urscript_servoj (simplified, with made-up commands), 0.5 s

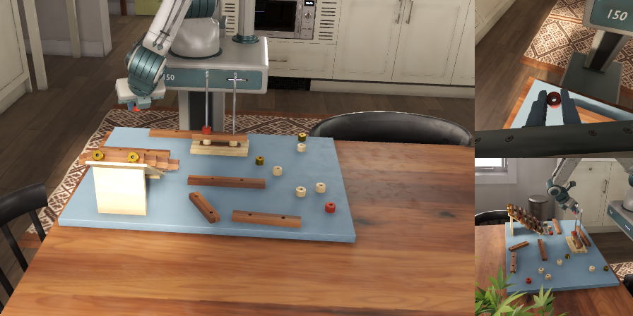R joints -20 48 -35 117 0 59 -37, 369 -123 871, -64 -29 -71, -41 91 0, 19. Torso joints 535. Camera 1604 165 1402, -88 -2 -48, -3 100 3
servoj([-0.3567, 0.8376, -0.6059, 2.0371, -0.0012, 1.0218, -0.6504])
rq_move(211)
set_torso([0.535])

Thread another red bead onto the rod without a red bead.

servoj([-0.6705, 0.6131, -0.6193, 2.0616, -0.1844, 1.1610, -0.6379])
rq_move(255)
